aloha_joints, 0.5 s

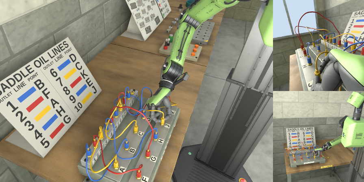R joints -40 37 113 -14 83, 340 -268 72, 41 51 -76, 84 -53 10, 3, tips 21 32 107, 19 56 110, 7 46 63, -10 43 55. Torso joints 869. Base. Camera 859 -64 706, -64 -40 -65, -55 83 3
[-0.702, 0.639, 1.973, -0.252, 1.455, 0.03, 0.021, 0.032, 0.107, 0.019, 0.056, 0.110, 0.007, 0.046, 0.063, -0.010, 0.043, 0.055, 0.869, 0.000, 0.000, 0.000]

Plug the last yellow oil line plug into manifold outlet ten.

[-0.702, 0.629, 1.962, -0.246, 1.446, 0.16, 0.017, 0.025, 0.108, 0.017, 0.070, 0.107, 0.007, 0.044, 0.073, -0.010, 0.040, 0.065, 0.869, 0.000, 0.000, 0.000]
